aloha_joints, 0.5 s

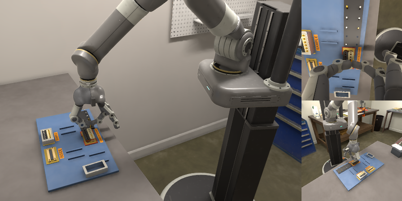R joints -34 46 -34 102 25 48 130, 613 81 941, 3 1 -100, -95 -30 -3, 0, tips 0 -12 158, 30 97 176, 0 8 161, -30 96 176. Torso joints 855. Base. Camera 514 965 1566, -13 -85 -51, -99 12 4
[-0.594, 0.806, -0.588, 1.787, 0.441, 0.835, 2.263, 0.00, 0.000, -0.012, 0.158, 0.030, 0.097, 0.176, 0.000, 0.008, 0.161, -0.030, 0.096, 0.176, 0.855, 0.000, 0.000, 0.000]

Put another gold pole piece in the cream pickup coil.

[-0.614, 0.822, -0.575, 1.788, 0.471, 0.813, 2.288, 0.00, 0.000, 0.000, 0.150, 0.030, 0.095, 0.176, 0.000, -0.010, 0.148, -0.030, 0.095, 0.176, 0.855, 0.000, 0.000, 0.000]
